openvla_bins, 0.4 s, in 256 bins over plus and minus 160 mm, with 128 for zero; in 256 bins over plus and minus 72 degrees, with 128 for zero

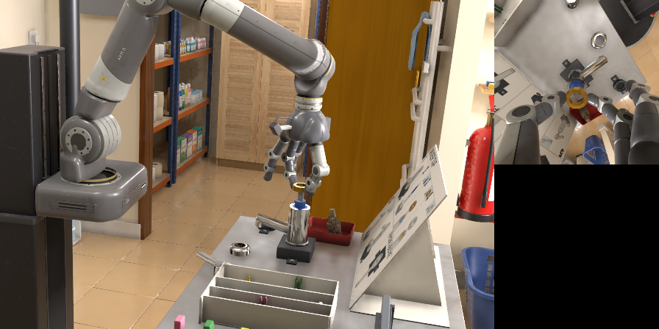R 127 43 1463, -6 96 27, -54 -26 80, 35, tips 0 -30 175, 30 95 176, 0 28 178, -30 94 176. Camera 604, 6 -96 -27

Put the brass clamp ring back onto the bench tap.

127 138 131 128 128 128 34 128 128 128 128 128 128 128 128 128 128 128 128
